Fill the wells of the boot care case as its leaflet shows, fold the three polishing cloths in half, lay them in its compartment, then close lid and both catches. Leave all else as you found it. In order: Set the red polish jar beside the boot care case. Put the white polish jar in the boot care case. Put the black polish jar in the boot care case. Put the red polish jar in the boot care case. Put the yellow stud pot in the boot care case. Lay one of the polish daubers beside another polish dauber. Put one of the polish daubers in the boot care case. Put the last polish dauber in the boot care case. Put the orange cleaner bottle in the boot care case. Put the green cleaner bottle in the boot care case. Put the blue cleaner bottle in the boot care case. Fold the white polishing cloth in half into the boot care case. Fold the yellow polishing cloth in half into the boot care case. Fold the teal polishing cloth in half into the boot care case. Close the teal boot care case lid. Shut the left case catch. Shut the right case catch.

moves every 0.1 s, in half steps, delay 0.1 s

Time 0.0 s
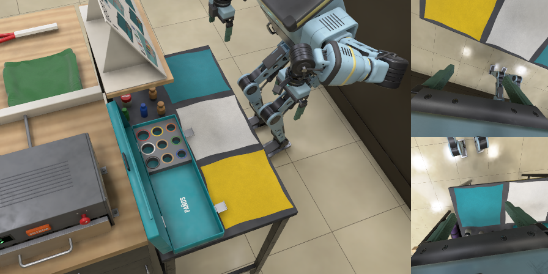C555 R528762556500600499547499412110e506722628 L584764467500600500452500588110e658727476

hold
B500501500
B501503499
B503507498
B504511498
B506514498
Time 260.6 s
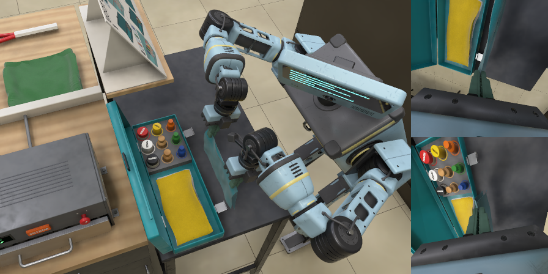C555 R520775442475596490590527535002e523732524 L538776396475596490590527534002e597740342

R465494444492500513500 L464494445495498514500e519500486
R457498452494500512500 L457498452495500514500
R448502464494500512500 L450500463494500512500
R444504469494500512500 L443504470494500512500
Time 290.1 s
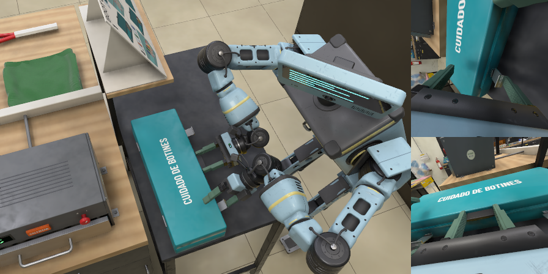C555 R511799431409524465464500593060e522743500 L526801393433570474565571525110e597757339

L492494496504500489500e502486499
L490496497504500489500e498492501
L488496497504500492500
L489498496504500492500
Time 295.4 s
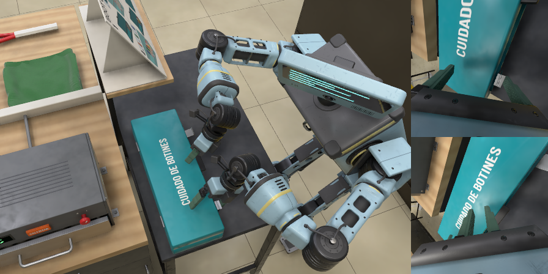C555 R503786426454587483542538583024e520743511 L518799390453586482581550531110e594754341

R492510489494526479500
R493510488497526480496
R493512488497528480500
R492512486497528480495
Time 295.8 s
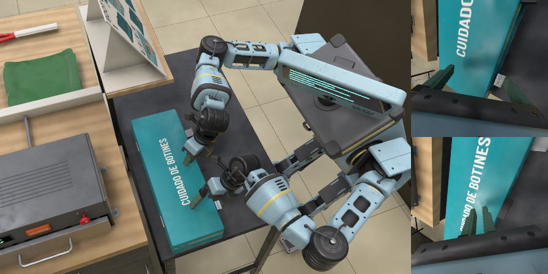C555 R501788423466593488562532572015e520746506 L518799390453586482581550531110e594754341

R492510489499526478500
R493508488500526480500e507502470 Le502500499
R493510488501528482500
R493510488501528482496
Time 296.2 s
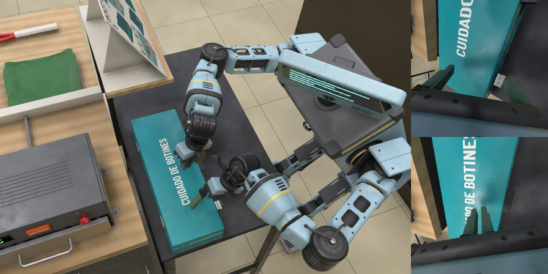C555 R499790421480598492580521557010e521748500 L518799390453586482581550531110e594754341

R494510489504526482500
R494512489504524485497
R497516492502518489500
R498518494501510492500
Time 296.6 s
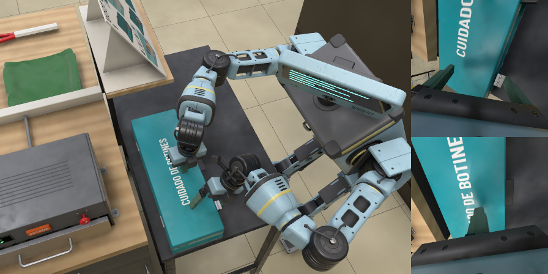C555 R498793418492600497592508539000e523750492 L518799390453586482581550531110e594754341

R499516498
R499516498500502500500
R500516500
R500514500
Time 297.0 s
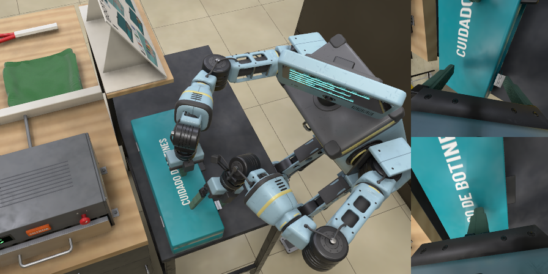C555 R498796417495600498593505535000e523752491 L518799390453586482581550531110e594754341

hold
hold
R500510500
R500514500
R498520501
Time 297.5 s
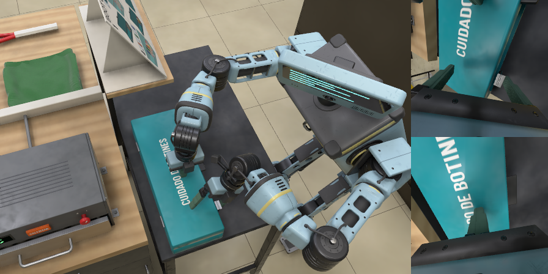C555 R498797417495600498593506535000e523752491 L519799391453586482581551531110e594754341

R498524501
L496502498
L492502496
L489500496
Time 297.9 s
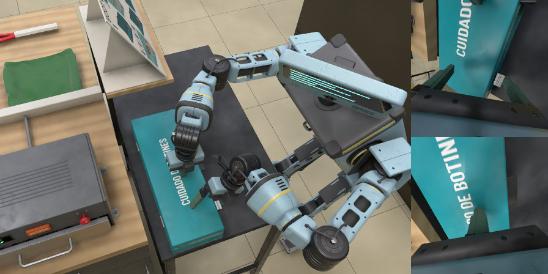C555 R498797417494600497593506535000e523753492 L519799390453586482581551531110e594754341

L489498496
L489498496
L488498494
L485498494
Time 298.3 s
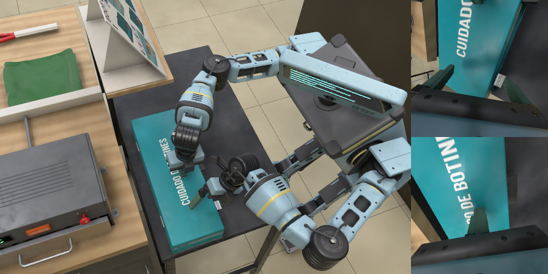C555 R498797417494600497593507535000e523753492 L518799390454587482581550531110e594754342

hold
L484498492
L484498492
L485498494
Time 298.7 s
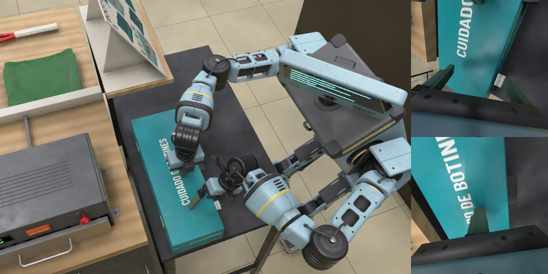C555 R498797417494600497593507535000e523753492 L518799390454587482582549531110e593754342

hold
hold
L492498496
L499498498
R500520500 L504498502
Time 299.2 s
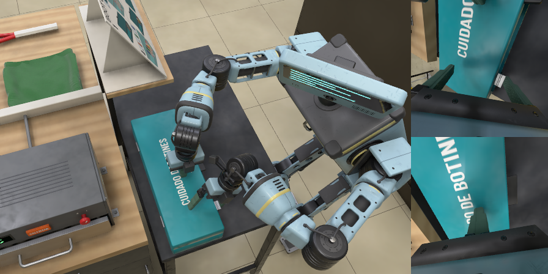C555 R498797417494600497593507535000e523753492 L517799390454587482581549531110e593754342

R498514501 L511496504
R498508501 L511496504
R498502501 L508496504
L504496502
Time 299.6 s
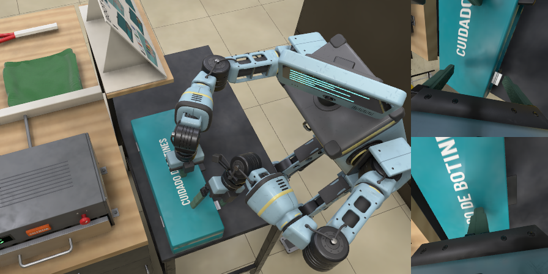C555 R498797417495600498593506535000e523753491 L519798391453586482581551531110e594754341

hold
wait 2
R498500501 L500500500
R498496504501500502510 L501496502500500500494
R499490508499500506507 L504486505500500497500
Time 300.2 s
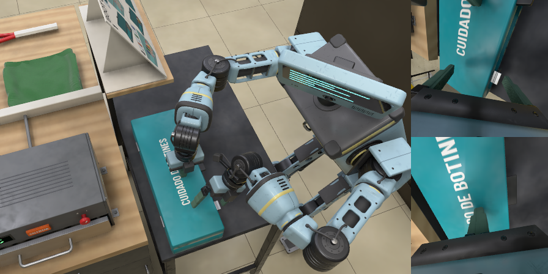C555 R498797417495600498593506535000e523753491 L520797391453586482581551531110e594754341

R498480514498500507510e494480522 L505474506502500496493
R496472518496500508500 L506466508504500495500e496476505
R498470521496500511513 L507464510502500493492e497470510
R499472526495500514500 L504464515502500493500
